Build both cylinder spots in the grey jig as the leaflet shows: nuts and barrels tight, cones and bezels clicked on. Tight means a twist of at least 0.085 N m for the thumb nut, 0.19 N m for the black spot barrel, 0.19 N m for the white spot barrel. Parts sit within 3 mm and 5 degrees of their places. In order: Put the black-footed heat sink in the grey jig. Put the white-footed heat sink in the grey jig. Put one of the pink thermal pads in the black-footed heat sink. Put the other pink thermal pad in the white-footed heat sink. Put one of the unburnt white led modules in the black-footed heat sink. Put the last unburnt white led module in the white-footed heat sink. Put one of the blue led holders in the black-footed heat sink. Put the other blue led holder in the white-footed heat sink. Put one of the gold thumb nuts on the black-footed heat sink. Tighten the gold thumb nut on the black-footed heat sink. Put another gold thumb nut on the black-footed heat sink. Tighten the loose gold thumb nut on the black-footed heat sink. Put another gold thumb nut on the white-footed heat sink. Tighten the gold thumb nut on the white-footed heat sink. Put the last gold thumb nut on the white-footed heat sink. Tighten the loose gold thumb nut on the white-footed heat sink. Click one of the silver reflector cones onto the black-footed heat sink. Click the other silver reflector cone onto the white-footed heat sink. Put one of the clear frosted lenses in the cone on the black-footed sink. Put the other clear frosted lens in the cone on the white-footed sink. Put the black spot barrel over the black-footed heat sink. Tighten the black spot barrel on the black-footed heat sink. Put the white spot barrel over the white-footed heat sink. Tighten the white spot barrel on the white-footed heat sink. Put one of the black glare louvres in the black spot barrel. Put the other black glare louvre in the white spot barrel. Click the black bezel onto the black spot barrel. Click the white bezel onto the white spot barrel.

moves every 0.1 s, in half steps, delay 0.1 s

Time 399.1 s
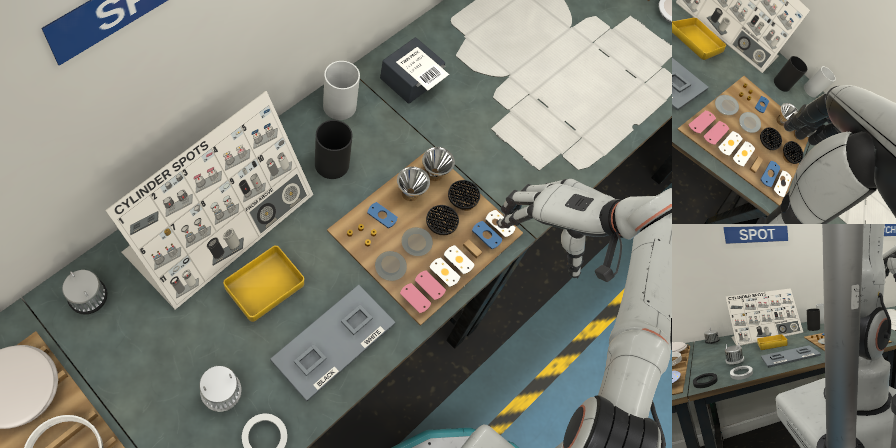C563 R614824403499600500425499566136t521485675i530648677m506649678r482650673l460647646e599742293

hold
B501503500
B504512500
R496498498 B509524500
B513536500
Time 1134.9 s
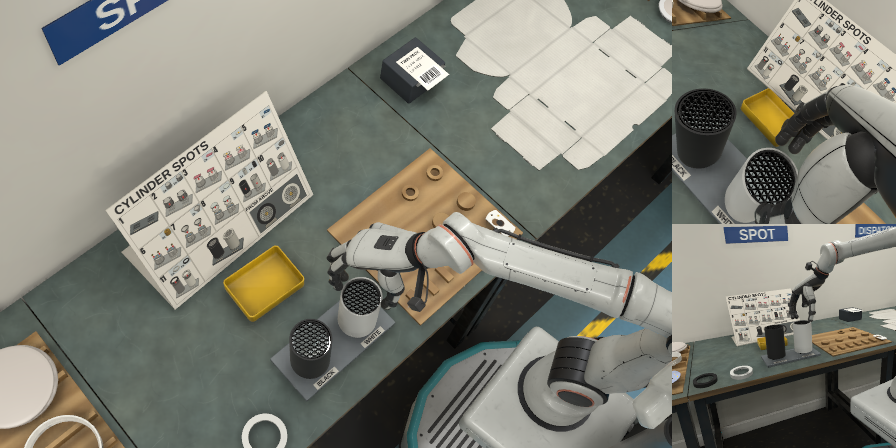C563 R530847386495599486413503549080t521516677i534617678m509618678r486556589l469556582e661781344

R496488494500496500500t500491500i500508500m500508500r500500503l501500502
R489480486502494501500t500487500i500513500m500512500r500500501
R474478470502492501500
R460484453503490499500
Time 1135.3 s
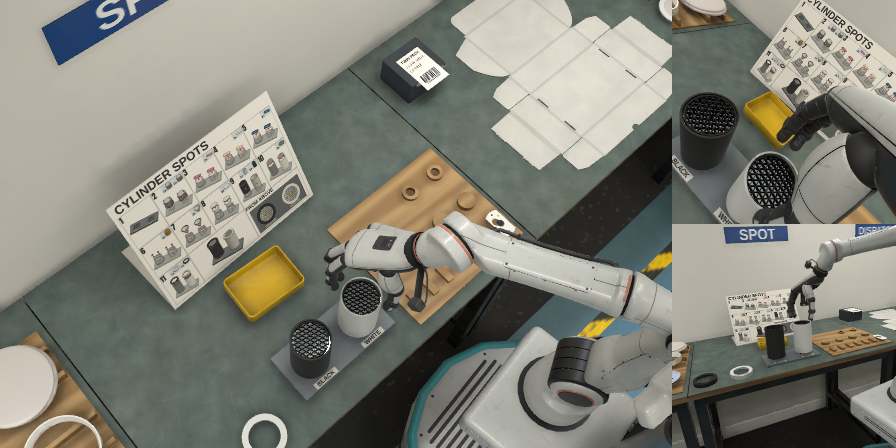C563 R529845384495599487412502547097t521508677i534625678m509625678r486557594l470555584e660780344

R445492439503486499500
R434500428503484499500
R431506421502482501500
R432510420502482501500
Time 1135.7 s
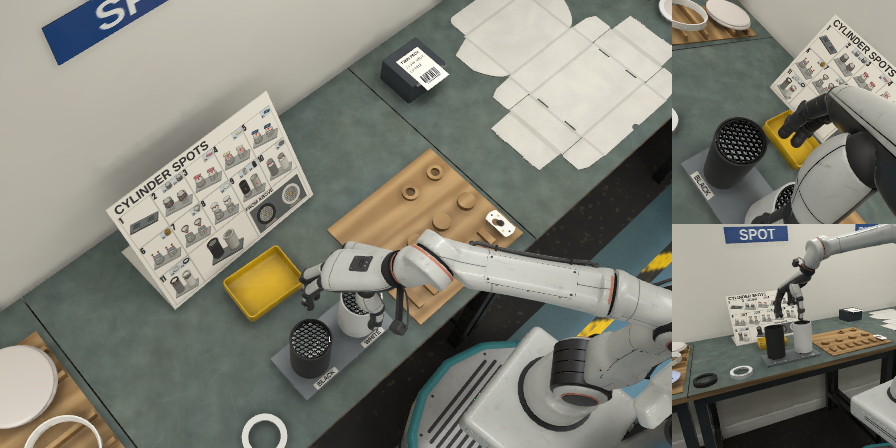C563 R518843372498599489407502538106t521503677i534630678m509630678r486557594l470555584e653779349

R433514420502482501500
R432518420501482503500
R433520422501482503500
R433522422501482503500
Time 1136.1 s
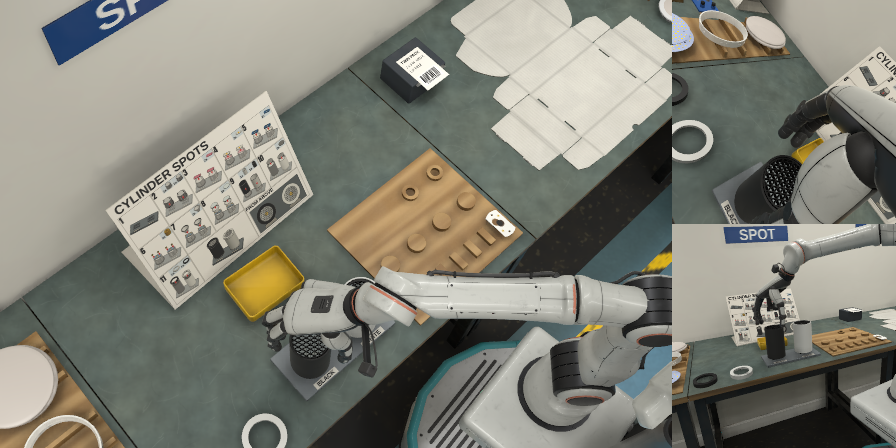C563 R502846354500600492403502525106t521503677i534630678m509630678r486557594l470555584e639778352

R433524420501484503500
R433526422501484503500
R434528423501482503500
R435530426500482504500
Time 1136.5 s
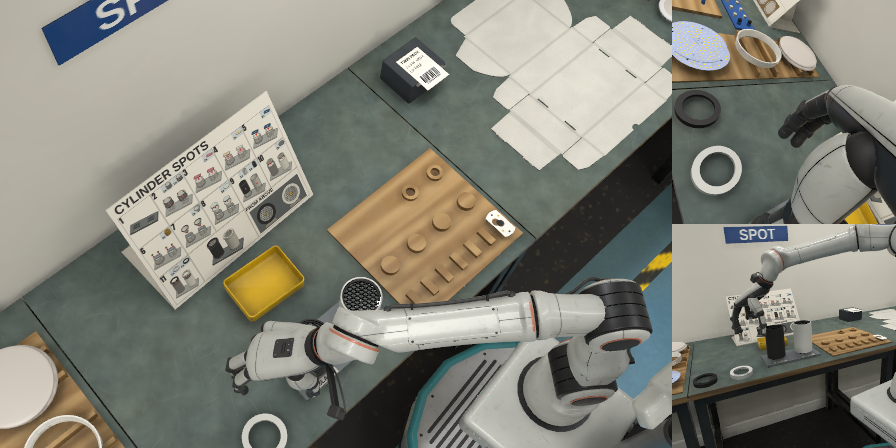C563 R487852336502600495401503512106t521503677i534630678m509630678r486557594l470555585e622780350

R435530426500482504500
R435534426500482504500
R435540426502484505500
R438542429503484504500
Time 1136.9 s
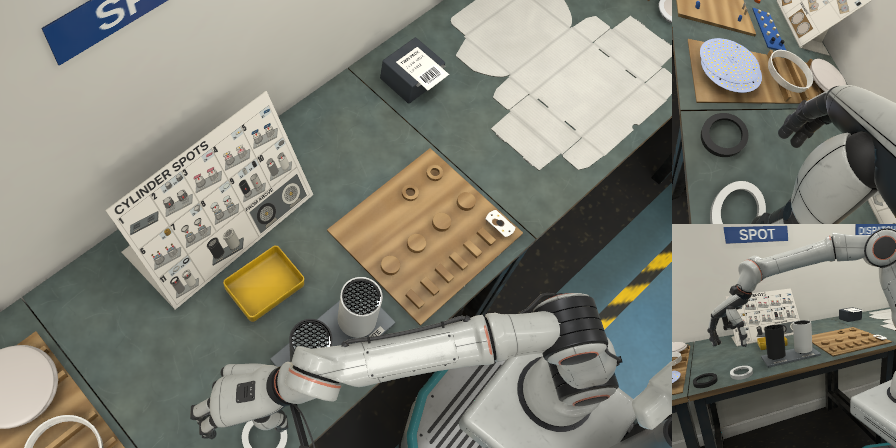C563 R473859320502600497400502498106t521503677i534630678m509630678r486557594l470555585e606786345

R441546433501482503500
R446550440500484504500
R460548453500488504500
R471544467500490504500
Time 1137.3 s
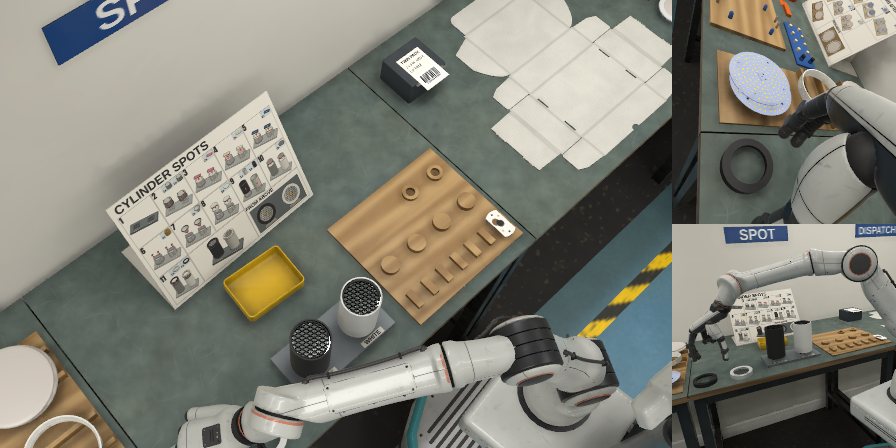C563 R459869305502600500401502485106t521503677i534630678m509630678r486557594l470555585e591796339

R483536483500492504500
R494528495498494504500
R500512500
hold
